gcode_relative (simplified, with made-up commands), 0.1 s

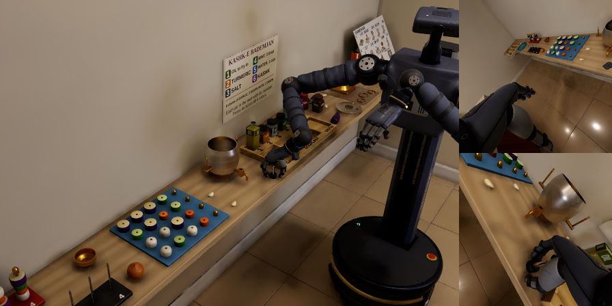R 478 -397 16, -7 -4 -100, 45 -89 0, 39, tips 15 20 124, 24 73 126, 6 74 125, -10 40 66, -22 39 59. L 546 15 367, 0 0 -100, -93 37 0, 96, tips 15 12 123, 21 -106 124, 4 -106 125, -13 -107 122, -28 -104 102. Base. Camera 1940 500 1192, -67 -52 -53, -62 79 1

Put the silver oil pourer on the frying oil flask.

T1 G91 G1 X0.0 Y0.0 Z0.0 A0.0 B0.0 C0.0 S36.7
T1 M100 (thumb) -0.1 3.1 0.0
T1 M100 (index) 0.0 -3.1 0.0
T1 M100 (middle) 0.0 -2.5 0.0
